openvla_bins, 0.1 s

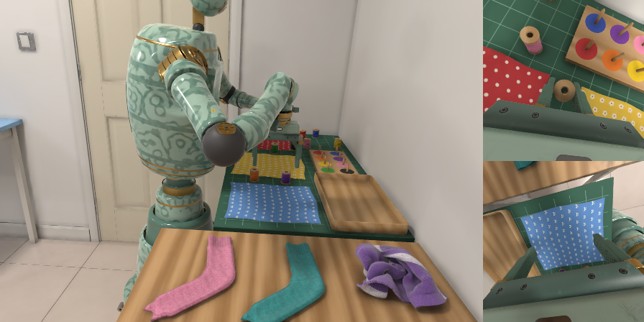R 99 4 1000, -3 93 36, -100 -5 3, 110. L 242 -73 1556, 54 76 37, 13 36 -92, 33. Base. Camera 521, 4 -93 -36

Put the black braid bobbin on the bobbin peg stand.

128 128 128 128 128 128 255 129 116 122 128 128 128 69 128 128 128
